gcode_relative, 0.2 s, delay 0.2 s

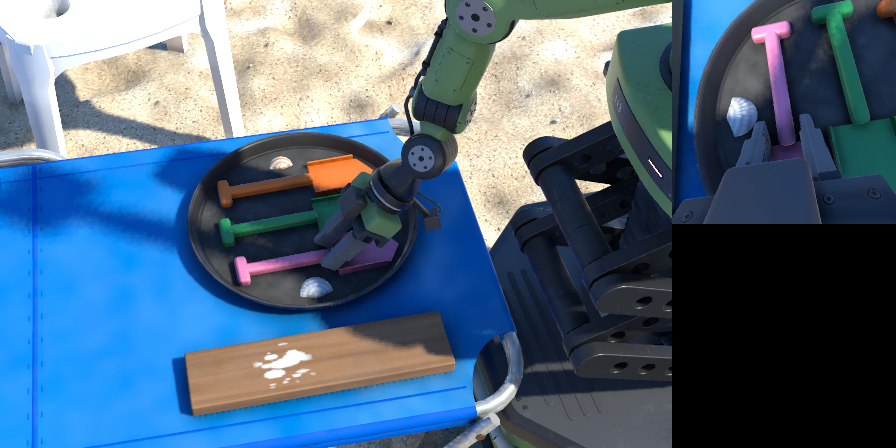R 445 -177 323, 64 0 -77, 0 -100 0, 34. Camera 660 782 1544, -15 -63 -76, -97 23 0

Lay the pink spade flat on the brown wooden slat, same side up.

G91 G1 X-0.5 Y-0.5 Z-0.3 A0.0 B0.0 C0.0 S0.0
